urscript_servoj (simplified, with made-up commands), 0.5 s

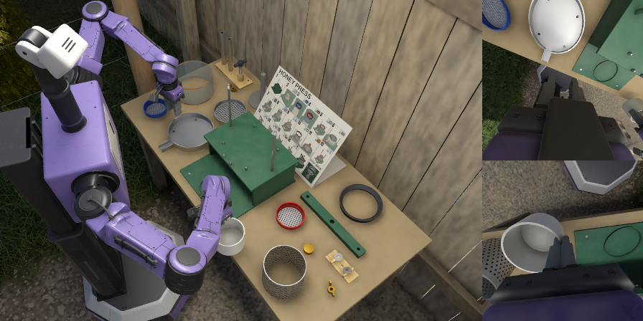R joints 96 58 61 125 -78 -82 72, 389 -202 129, 0 -1 -100, -34 94 -1, 4. L joints 131 73 50 140 68 98 -116, 343 237 262, 0 -1 -100, 53 -85 1, 30. Torso joints 725. Base. Camera 272 -870 1394, 17 57 -80, 95 -30 -1
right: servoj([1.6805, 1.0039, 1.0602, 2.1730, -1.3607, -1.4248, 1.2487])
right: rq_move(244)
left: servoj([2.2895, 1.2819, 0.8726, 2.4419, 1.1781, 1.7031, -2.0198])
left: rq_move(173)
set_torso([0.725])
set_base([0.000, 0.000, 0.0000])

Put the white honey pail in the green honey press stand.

right: servoj([1.6005, 0.4964, 1.1500, 1.9658, -1.3049, -1.4112, 1.4087])
right: rq_move(255)
left: servoj([2.2032, 1.6665, 0.6494, 2.3291, 0.8198, 1.6733, -2.1346])
set_base([0.000, 0.000, -0.0001])
